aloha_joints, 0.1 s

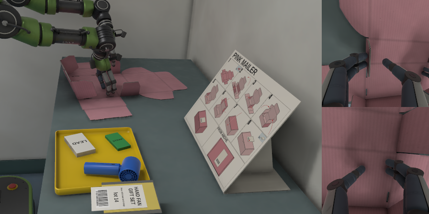R joints -13 14 68 40 -76 76, 556 -44 22, 21 2 -98, 26 -96 4, 46, tips 0 -32 146, 12 31 147, -12 31 147. L joints 2 20 66 48 -81 82, 613 143 66, 14 -13 -98, 5 -99 14, 33, tips 0 25 144, 12 -26 146, -12 -26 146. Torso joints 738. Base. Camera 294 -1364 584, 32 85 -43, 94 -32 9
[0.042, 0.341, 1.153, 0.846, -1.411, 1.426, 0.26, 0.000, 0.025, 0.144, 0.012, -0.026, 0.146, -0.012, -0.026, 0.146, -0.230, 0.244, 1.192, 0.691, -1.332, 1.323, 0.36, 0.000, -0.032, 0.146, 0.012, 0.031, 0.147, -0.012, 0.031, 0.147, 0.738, 0.000, 0.000, 0.000]

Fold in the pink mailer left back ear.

[0.058, 0.421, 1.054, 0.763, -1.483, 1.512, 0.20, 0.000, 0.021, 0.144, 0.012, -0.023, 0.146, -0.012, -0.021, 0.145, -0.238, 0.251, 1.150, 0.680, -1.292, 1.313, 0.49, 0.000, -0.045, 0.148, 0.012, 0.031, 0.147, -0.012, 0.035, 0.148, 0.737, 0.000, 0.000, 0.000]
